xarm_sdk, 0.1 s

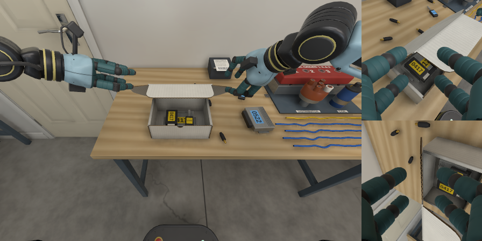R 507 -161 227, 53 31 -79, -83 0 -56, 31, tips 19 -24 131, 19 24 131, -19 24 131, -19 -24 131. L 477 150 265, 48 -73 -49, -74 -63 22, 32, tips 18 24 131, 19 -24 131, -19 -24 131, -19 24 131. Base. Head 0 50. Camera 130 0 495, 64 0 -77, 0 -100 0
right.set_servo_cartesian([506.8, -160.6, 227.3, -144.6, 14.9, -79.9])
right.set_gripper_position(239)
right.move_thumb(18.7, -23.8, 131.2)
right.move_index(18.6, 23.8, 130.9)
right.move_middle(-18.6, 23.6, 131.0)
right.move_ring(-18.6, -23.7, 131.0)
left.set_servo_cartesian([477.0, 150.5, 264.5, 156.2, -57.7, -29.2])
left.set_gripper_position(240)
left.move_thumb(18.5, 24.0, 131.4)
left.move_index(18.6, -23.7, 131.1)
left.move_middle(-18.6, -23.8, 130.9)
left.move_ring(-18.6, 23.5, 130.8)
base.move(0.0, 0.0, 0.0)
head.move(0.0, 50.0)

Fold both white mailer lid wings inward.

right.set_servo_cartesian([506.7, -160.6, 227.3, -144.6, 15.0, -79.9])
right.set_gripper_position(240)
right.move_thumb(18.7, -24.1, 131.4)
right.move_index(18.6, 23.6, 131.2)
right.move_middle(-18.6, 24.5, 131.2)
right.move_ring(-18.6, -23.6, 131.2)
left.set_servo_cartesian([488.5, 154.8, 257.8, 193.8, -51.3, -66.8])
left.set_gripper_position(243)
left.move_index(18.6, -23.8, 131.1)
left.move_middle(-18.6, -23.8, 130.8)
left.move_ring(-18.6, 24.0, 130.6)
